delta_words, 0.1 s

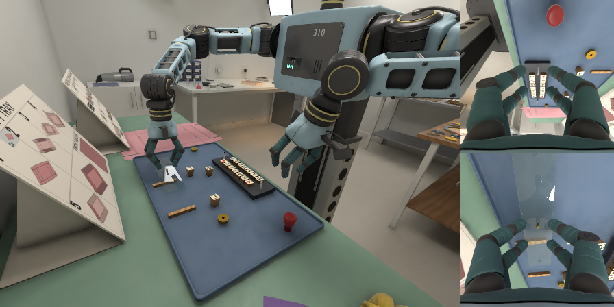R -183 317 568, 3 100 -5, 90 0 43, 30, tips 19 -23 131, 19 23 131, -19 23 131, -19 -23 131. L 150 231 426, -18 94 29, -85 0 -52, 31, tips 18 23 131, 19 -24 132, -19 -23 131, -19 23 131. Base. Camera 374, 2 44 90, 100 -6 0

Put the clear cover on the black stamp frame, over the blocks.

R down 2 tipaway 0 open 1i500500500m500499500r500501499 L right 0 tipaway 0 close 1t500500500i500500500m500500500r500500500 B500500500
